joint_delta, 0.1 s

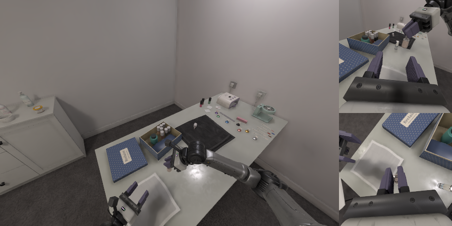R joints 20 48 -23 122 -122 67 -3, 491 -230 209, 51 49 -71, 70 -71 0, 13. L joints 30 25 -60 103 90 -10 129, 473 -66 180, 37 -93 0, -93 -37 0, 56. Torso joints 425. Base. Camera 230 -51 768, 64 -46 -61, -58 -81 0

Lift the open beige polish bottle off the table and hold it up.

R565447445497510541479498 L500500500500501499499500
